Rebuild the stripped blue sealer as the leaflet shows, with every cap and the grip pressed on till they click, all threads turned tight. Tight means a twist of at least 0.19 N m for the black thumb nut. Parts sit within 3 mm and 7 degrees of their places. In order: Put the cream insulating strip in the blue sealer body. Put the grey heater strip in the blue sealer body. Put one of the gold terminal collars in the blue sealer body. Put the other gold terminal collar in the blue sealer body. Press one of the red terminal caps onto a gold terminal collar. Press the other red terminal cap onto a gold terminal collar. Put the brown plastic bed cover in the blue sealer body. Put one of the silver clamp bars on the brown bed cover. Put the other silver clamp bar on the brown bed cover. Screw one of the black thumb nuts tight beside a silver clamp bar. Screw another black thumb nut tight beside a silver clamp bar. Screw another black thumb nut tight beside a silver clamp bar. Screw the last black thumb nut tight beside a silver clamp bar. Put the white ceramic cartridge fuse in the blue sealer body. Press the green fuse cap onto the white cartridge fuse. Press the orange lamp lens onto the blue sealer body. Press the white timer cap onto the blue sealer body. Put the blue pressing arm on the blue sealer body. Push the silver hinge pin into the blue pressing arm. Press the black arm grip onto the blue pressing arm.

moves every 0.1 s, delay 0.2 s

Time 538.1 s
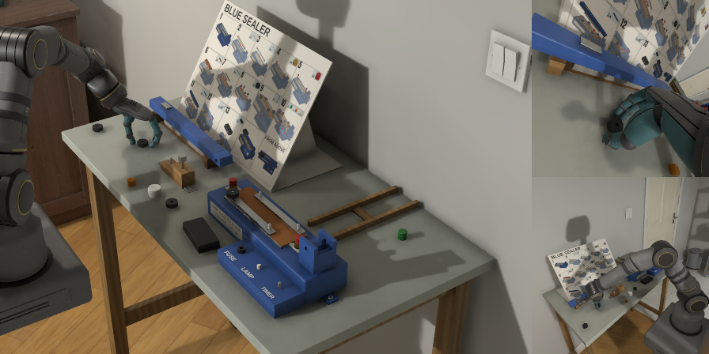C532 R430752681500600500599500484034t513516605i518562606m503563605e388666615

Rt500506500i500494500m500495500
Rt500505500i500494500m500495500
Rt500505500i500494500m500495500
Rt500503499i500497499m500499500
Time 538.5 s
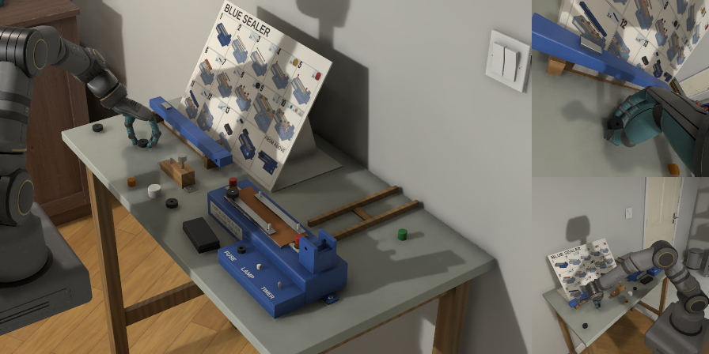C532 R430752681500600500599500484020t513523605i518555606m504556605e388666615

Rt501510497i500495498m500499499
Rt501516495i499491497m500497498
R501500499t502518494i499489496m500495497
Rm500494498
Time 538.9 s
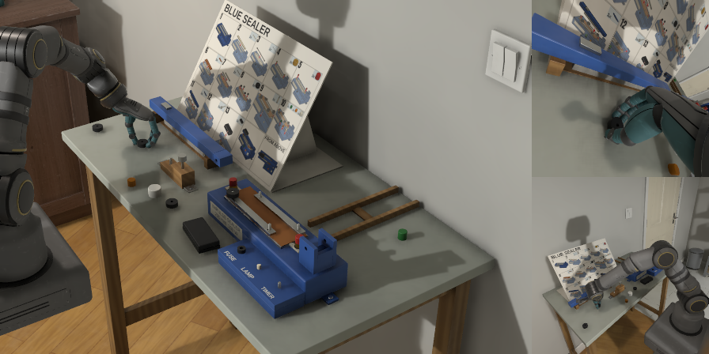C532 R430752681500600500599500484018t513523605i518553606m503555606e388666615

hold
hold
R501488499
R502476498500499500500
